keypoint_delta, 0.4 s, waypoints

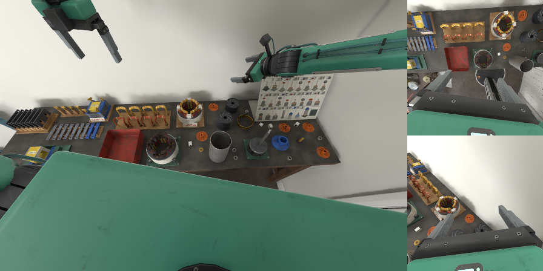R 168 377 558, -54 54 64, 58 -30 75, 110. L -307 224 399, 0 100 0, 98 0 -18, 110. Base. Camera 749, 0 86 50, 100 0 0

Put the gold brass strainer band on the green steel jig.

R565595481522515523598585453 L499500499 B500500500
